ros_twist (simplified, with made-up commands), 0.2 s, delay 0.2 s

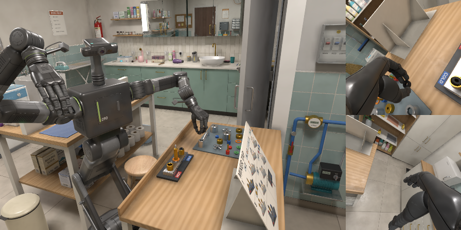R 367 -341 465, 0 0 -100, 100 0 0, 96, tips 15 -12 123, 21 106 124, 4 106 125, -13 107 122, -28 104 102. L 411 317 145, 5 0 -100, -99 10 -5, 15, tips 15 -30 124, 24 -61 125, 6 -60 126, -10 -42 59, -21 -41 53. Base. Camera 1116 -592 703, -65 66 -37, 72 69 -4

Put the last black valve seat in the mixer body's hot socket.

right_twist: {linear: {x: 0.000, y: 0.000, z: 0.000}, angular: {x: 0.00, y: 0.00, z: 0.00}}
right_gripper: {position: 0.096}
right_thumb: {thumb_x: 0.000, thumb_y: 0.000, thumb_z: 0.000}
right_index: {index_x: 0.000, index_y: 0.000, index_z: 0.000}
right_middle: {middle_x: 0.000, middle_y: 0.000, middle_z: 0.000}
right_ring: {ring_x: 0.000, ring_y: 0.000, ring_z: 0.000}
right_little: {little_x: 0.000, little_y: 0.000, little_z: 0.000}
left_twist: {linear: {x: 0.015, y: -0.232, z: 0.040}, angular: {x: -0.03, y: 0.01, z: -0.35}}
left_gripper: {position: 0.001}
left_thumb: {thumb_x: 0.000, thumb_y: 0.005, thumb_z: 0.004}
left_index: {index_x: 0.000, index_y: 0.000, index_z: 0.000}
left_middle: {middle_x: 0.001, middle_y: -0.007, middle_z: -0.002}
left_ring: {ring_x: 0.000, ring_y: 0.000, ring_z: 0.000}
left_little: {little_x: -0.001, little_y: 0.003, little_z: 0.007}
cmd_vel: {linear: {x: 0.000, y: 0.000}, angular: {z: 0.00}}
